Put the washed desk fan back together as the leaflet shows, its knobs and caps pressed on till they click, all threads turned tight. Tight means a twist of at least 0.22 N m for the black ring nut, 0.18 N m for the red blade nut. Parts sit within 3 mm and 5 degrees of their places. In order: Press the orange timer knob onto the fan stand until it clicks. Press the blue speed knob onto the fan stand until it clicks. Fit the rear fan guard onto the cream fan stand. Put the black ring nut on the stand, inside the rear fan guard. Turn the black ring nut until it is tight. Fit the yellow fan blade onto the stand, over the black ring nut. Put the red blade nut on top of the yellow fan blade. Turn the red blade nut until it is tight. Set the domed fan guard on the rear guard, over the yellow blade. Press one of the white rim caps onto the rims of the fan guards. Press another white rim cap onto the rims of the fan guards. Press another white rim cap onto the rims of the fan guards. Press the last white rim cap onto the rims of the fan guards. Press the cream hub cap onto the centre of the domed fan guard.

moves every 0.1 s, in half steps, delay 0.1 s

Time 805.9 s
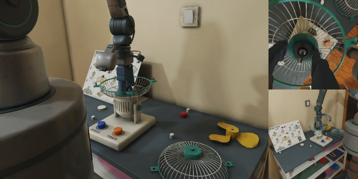C519 R487571450498600492484492402070e469423414

R528498499500392500500
R524498504501402498500
R518496508501414498500
R511496510501438498500
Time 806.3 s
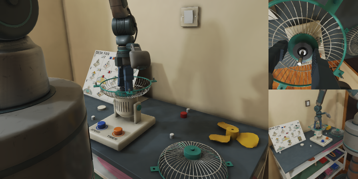C519 R492571451504600493556492417070e470424414

R503498510503462499500
R499498504502482501500
R499496497500494500500
hold
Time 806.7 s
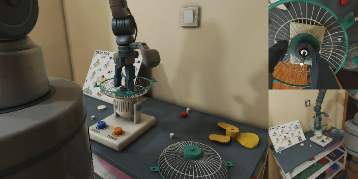C519 R493571453505600494570492429070e470424415

R499498497
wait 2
R501498498500500500460
R499498497500500500460
R499496497500500500460
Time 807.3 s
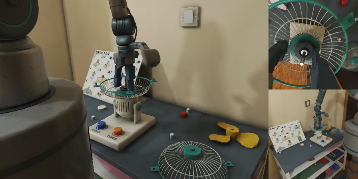C519 R493571453505600494570492429067e470424415

R499496497500500500460
R499496496500500500490
R499496496500500500490
R496496494500522500490
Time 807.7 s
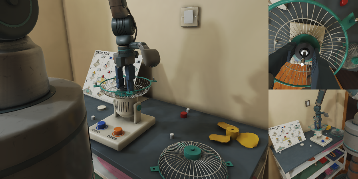C519 R493571453505600494570492429049e470424415

R487496489500566500500
R481496489500598500500
R477496492500610500500
R475496498501610498500
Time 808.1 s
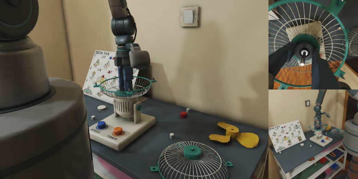C519 R490571451501600492523492403049e469424415

R476496502501610498500
R478498507500610500500
R481498512500610500500
R484498516500610500500
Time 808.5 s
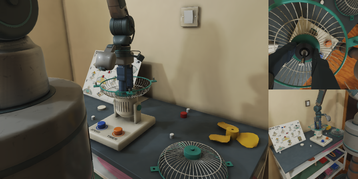C519 R485571452495600493443492418049e469424415

R487498519500612500500
R493498521500612500500
R498498523501610498500
R503498522501610498500
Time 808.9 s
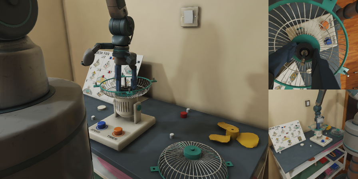C519 R482571457492600499401492489049e469424415

R507498522501610498500
R512498519501610498500
R518498517499610497500
R521498514499610497500
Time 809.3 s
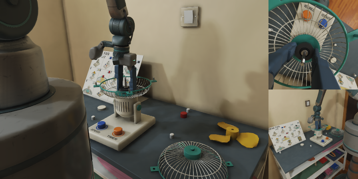C519 R483571462493600506426491567049e469424416

R523498508499610497500
R525498502499610497500
R526498498497610497500
R524498491497610497500
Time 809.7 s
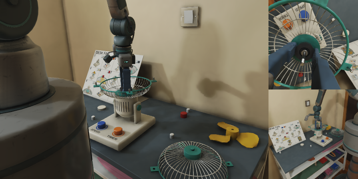C519 R488571464499600509501491600049e469424416

R524498487496610499500
R521498482496610499500
R516498478496610499500
R513498475498612499500
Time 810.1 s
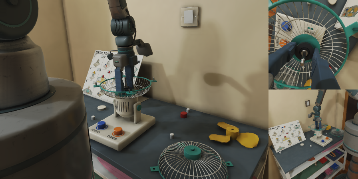C519 R493571462506600506575491566049e470424416

R507498473497612501500
R503498478497590501500
R501496485497546501500
hold
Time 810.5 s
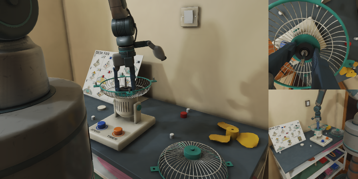C519 R494572458508600501600492500049e470424415

hold
R499496496498500499521
hold
hold
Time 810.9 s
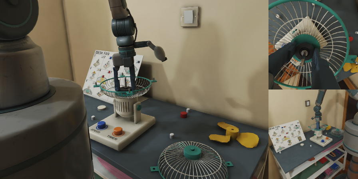C519 R495572457508600500600492499052e470424415

hold
R498498499500498500500
R502498501500488500500
R507496505500474500500
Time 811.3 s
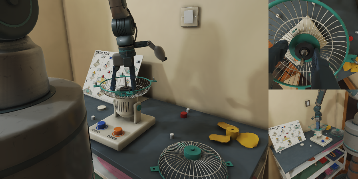C519 R495571457508600500600492500070e470424416

R507496511499452502500
R500498517501430503500
R493498521502410501500
R485498520502396501500
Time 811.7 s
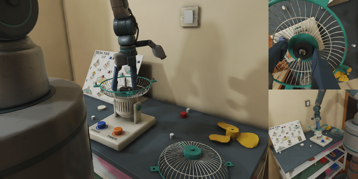C519 R495571461507600503591492542070e470425416

R479498518502390501500
R475498512502388501500
R472496507502388501500
R470496502501388503500
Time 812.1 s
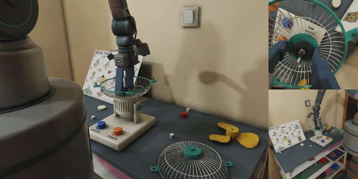C519 R490572465503600507530492595070e469425417

R470498496501390503500
R472498490501390503500
R474496483500388500500
R477496479500388500500
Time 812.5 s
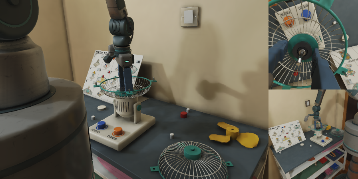C519 R484571464496600507449492585070e468424416

R481498474499388502500
R485498469499390502500
R492498468501390503500
R498496468499390502500
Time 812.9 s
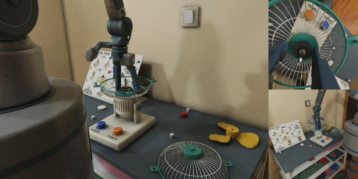C519 R481572459493600502402493518070e468424416

R507496468499390502500
R510498470500388500500
R516498472500388500500
R521498477500390500500
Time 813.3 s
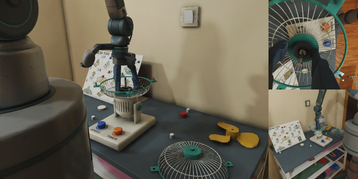C519 R482572453493600496422492438070e469423415

R525498483500390500500
R525498488500390500500
R528498493500390500500
R528498499501390498500
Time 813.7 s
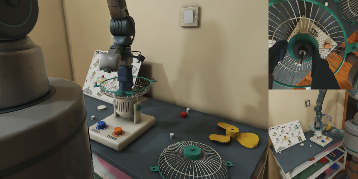C519 R488572450498600492494492400070e470424415

R526498505501400498500
R518496508501416498500
R510496508500440500500
R504496508500462500500
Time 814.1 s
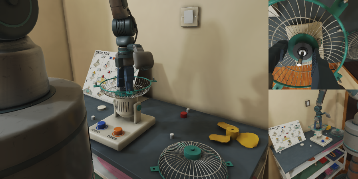C519 R493572452504600493560492421070e470424415

R501498504501480498500
hold
hold
hold
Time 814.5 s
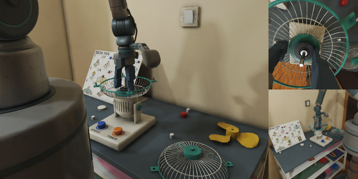C519 R493572453506600494570492429070e470424415

R499496497500502500460
R499498497500502500460
R499498497500500500460
hold
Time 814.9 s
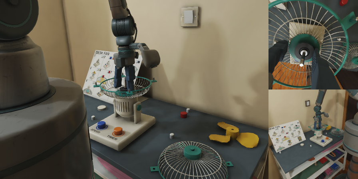C519 R493572453506600494570492429064e470424415

R499496497500500500460
R499496496500500500490
R499496496502506501490
R492496493500542500490
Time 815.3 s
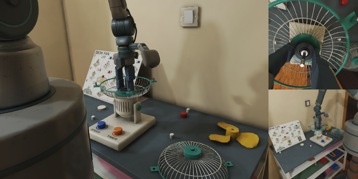C519 R493572453506600494570492429049e470424415

R483496488500586500500
R478498490500608500500
R477496494500610500500
R477496500500610500500
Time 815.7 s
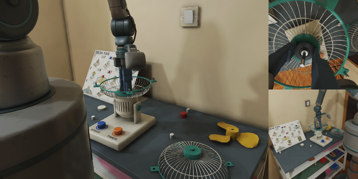C519 R489572451501600492513492401049e470424415

R477496505500610500500
R480496510500610500500
R483496513498610499500
R486498516498610499500
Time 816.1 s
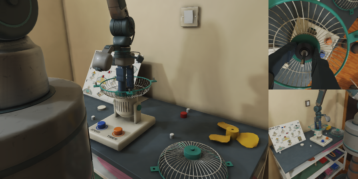C519 R484572453494600494435492425049e469424416

R491498520500610500500
R495498521501610498500
R501498522501610498500
R505498521501610498500
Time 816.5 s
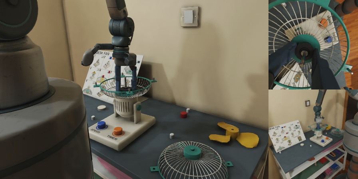C519 R482572457492600500400492499049e469424416

R510498520501612498500
R515498518499612497500
R519498513499610497500
R520498509499610497500
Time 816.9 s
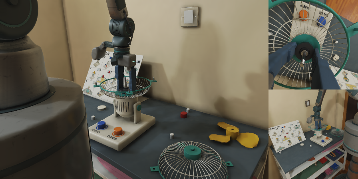C519 R484572462494600506434492574049e469425416

R524498504499610497500
R523498500499610497500
R525498494499610497500
R523498489497610497500
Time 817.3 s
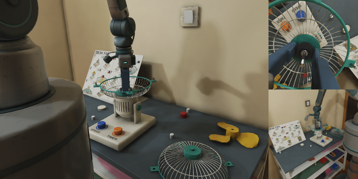C519 R489572464500600509511491599049e470425416

R520498484496610499500
R517498481496610499500
R514498477496610499500
R509498474496612499500
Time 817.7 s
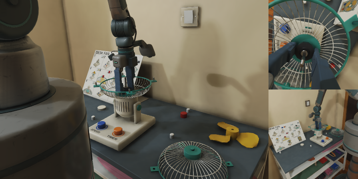C519 R493572461507600506581491558049e470425416

R505498474497606501500
R502496482497568501500
R499496491497526501500
hold
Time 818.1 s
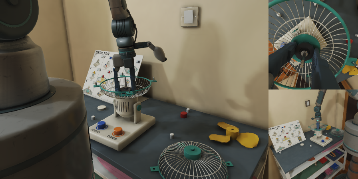C519 R494572458508600501600492500049e470425416

hold
R499496497497500501521
hold
hold
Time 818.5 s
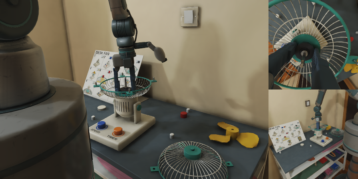C519 R495572457508600500600492499052e470425416

R499496497500500500500
hold
hold
hold
R503498497500496500500
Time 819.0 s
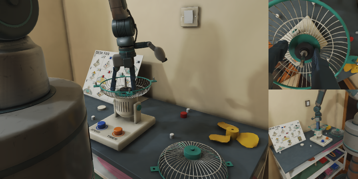C519 R495572457508600500600492499070e470425416

R506496500500486500500
R506496508500458500500
R503498516500426500500
R495498521502408501500
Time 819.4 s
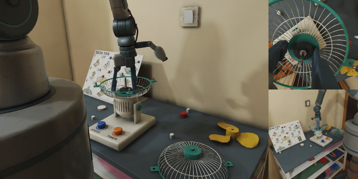C519 R496572459508600501597492522070e470425416

R486498521501400503500
R481496517502398501500
R478498514502396501500
R473498510502396501500
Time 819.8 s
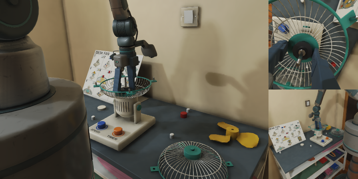C519 R493572464505600506556492583070e470426417

R473498505502398501500
R473496499499398502500
R473496493499398502500
R475498487501400503500
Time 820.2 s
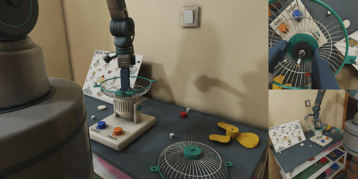C519 R487572465499600507481493598070e468425417

R480498485501410503500
R490496486502440501500
R498496487500470500500
R501498490
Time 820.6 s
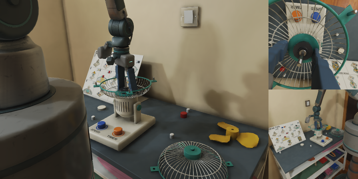C519 R483572463495600506432492573070e468425416

R502498494499498502500
hold
hold
R499498497500500500460
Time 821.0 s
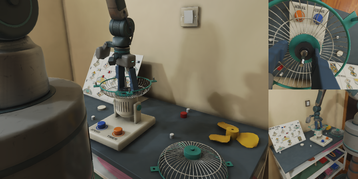C519 R484572462494600506430492571070e469425416

R499498497501500498460
R499498497501500498460
hold
R501496496500500500460
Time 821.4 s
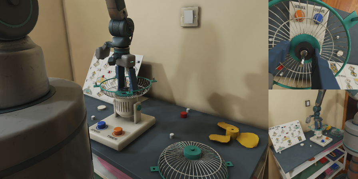C519 R484572462495600506430492571049e469425416

R499496497500500500490
R501496498500504500490
R506496502500536500490
R513498505500574500500
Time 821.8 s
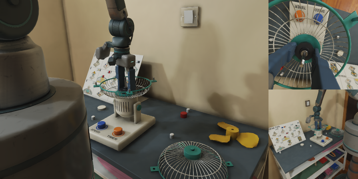C519 R484572462495600506433492574049e469425416

R518498504500592500500
R519498500500594500500
R520498496500594500500
R519498494500594500500
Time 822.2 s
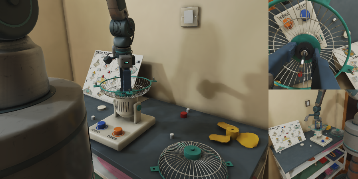C519 R488572464500600508495492600049e469425416

R515498493500580500500
R511498491500562500500
R510498491500554500500
R508498490500550500500
